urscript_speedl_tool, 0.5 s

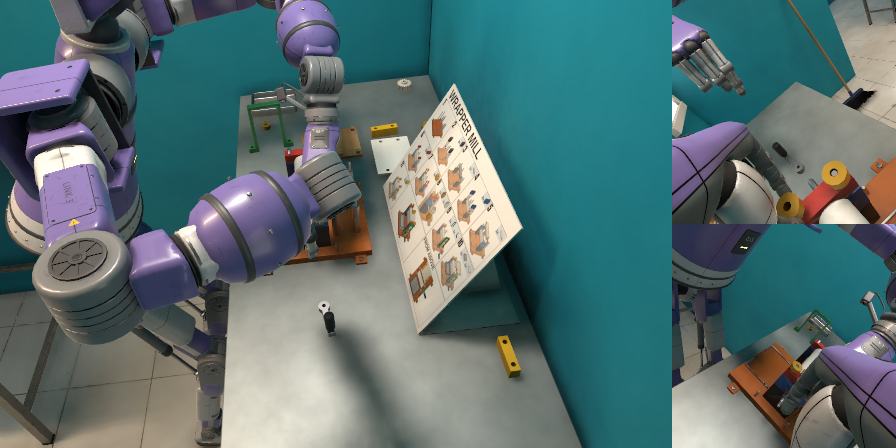R -96 645 602, 0 100 0, -35 0 94, 26, tips 15 19 124, 15 75 125, 7 43 74, -10 40 66. L -84 711 788, 1 100 -1, 8 1 100, 10, tips 16 -28 124, 16 -62 126, 7 -45 63, -11 -44 55. Base. Camera 878, -5 71 70, 100 7 0

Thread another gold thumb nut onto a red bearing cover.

speedl(in_tool([0.000, 0.000, 0.000, 0.00, 0.00, 0.00]), a=5) # right
rq_move(187) # right
set_thumb([0.000, 0.000, 0.000]) # right
set_index([0.000, 0.000, 0.000]) # right
set_middle([0.000, 0.000, 0.000]) # right
set_ring([0.000, 0.000, 0.000]) # right
speedl(in_tool([0.000, 0.000, 0.019, 0.00, 0.00, 0.00]), a=5) # left
rq_move(255) # left
set_thumb([0.000, 0.000, 0.000]) # left
set_index([0.000, 0.000, 0.000]) # left
set_middle([0.000, 0.000, 0.000]) # left
set_ring([0.000, 0.000, 0.000]) # left
set_base([0.000, 0.000, 0.000])
